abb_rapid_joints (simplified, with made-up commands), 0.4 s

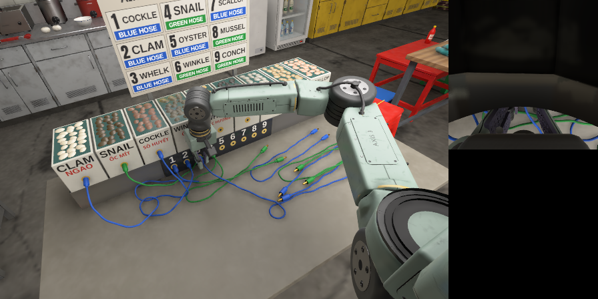R joints 40 100 -91 101 90 -82 60, 776 90 49, 20 0 -98, 1 -100 1, 14. Torso joints 621. Base. Camera 213 266 608, 68 -31 -67, -47 -88 -6
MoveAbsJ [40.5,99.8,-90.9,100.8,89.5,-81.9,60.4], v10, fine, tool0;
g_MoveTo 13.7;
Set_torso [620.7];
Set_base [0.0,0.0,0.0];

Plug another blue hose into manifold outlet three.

MoveAbsJ [40.0,99.6,-91.1,99.5,88.2,-81.1,59.9], v30, fine, tool0;
g_MoveTo 0.5;
Set_base [0.1,0.0,0.0];
